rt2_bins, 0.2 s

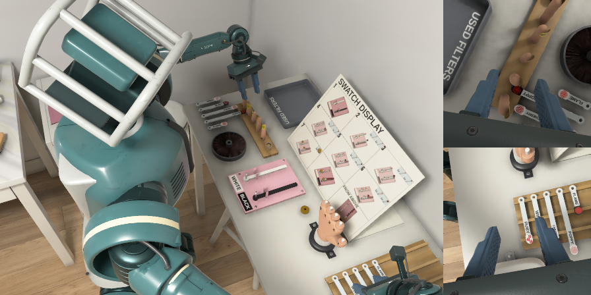R 535 -250 972, -12 52 -84, 98 22 0, 44. L 403 484 901, 19 -35 -92, -89 -45 -1, 44. Base. Camera 147 -567 1930, 9 62 -78, 99 -14 0

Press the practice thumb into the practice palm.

0 129 127 128 128 128 128 154 126 127 114 133 130 145 152 128 128 128
